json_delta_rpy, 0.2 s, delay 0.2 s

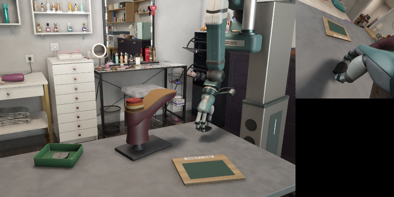R -46 429 50, 0 1 -100, -21 98 1, 45, tips 15 13 125, 21 72 126, 4 73 126. Base. Camera -704 1312 473, 73 -63 -26, -65 -76 -1

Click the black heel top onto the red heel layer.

{"arm": {"position": {"x": 2.1, "y": 2.2, "z": 47.9}, "rotation": {"roll": 0.1, "pitch": 0.0, "yaw": -0.2}, "grip": 0.31}}
